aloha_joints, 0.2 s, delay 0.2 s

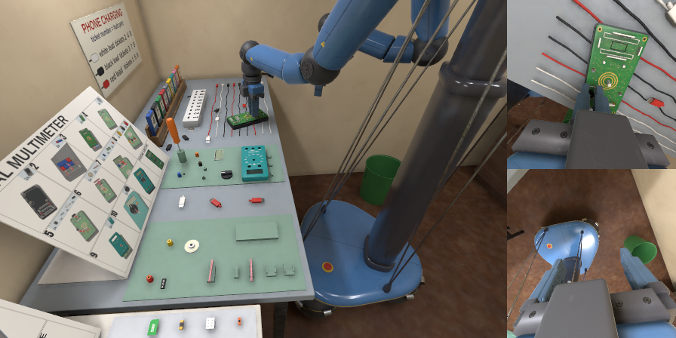R joints 10 -26 131 0 -105 -10, 265 -250 99, 0 -1 -100, 0 -100 1, 94. L joints -35 25 66 0 -90 82, 489 -75 44, 0 0 -100, 73 -69 0, 11. Torso joints 757. Base. Camera 153 751 509, 30 -70 -65, -93 -36 -4
[-0.615, 0.430, 1.143, 0.005, -1.575, 1.429, 0.11, 0.178, -0.462, 2.292, -0.005, -1.829, -0.177, 1.00, 0.757, 0.000, 0.000, 0.000]

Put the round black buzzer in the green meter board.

[-0.615, 0.430, 1.135, 0.006, -1.565, 1.428, 0.08, 0.178, -0.462, 2.292, -0.005, -1.829, -0.177, 1.00, 0.757, 0.000, 0.000, 0.000]
